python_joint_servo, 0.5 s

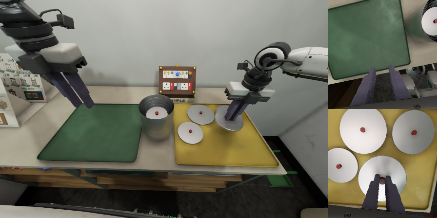R joints 109 47 -110 97 -78 83 -133, 484 -252 134, 1 -1 -100, 0 -100 1, 14. L joints 129 62 -105 113 114 -101 51, 380 290 268, 0 0 -100, 0 -100 0, 32. Torso joints 356. Base. Head 6 46. Camera 150 8 506, 69 7 -72, 10 -100 0
right.servo_j([1.902, 0.821, -1.922, 1.693, -1.368, 1.442, -2.327])
right.gripper.move(0.014)
left.servo_j([2.259, 1.076, -1.837, 1.965, 1.995, -1.765, 0.891])
left.gripper.move(0.032)
torso.move(0.356)
base.move(0.000, 0.000, 0.000)
head.move(0.098, 0.803)

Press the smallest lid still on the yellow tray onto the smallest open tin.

right.servo_j([1.937, 0.527, -1.828, 1.594, -1.262, 1.498, -2.131])
right.gripper.move(0.000)
left.servo_j([2.258, 1.078, -1.837, 1.966, 1.995, -1.764, 0.891])
head.move(0.100, 0.803)
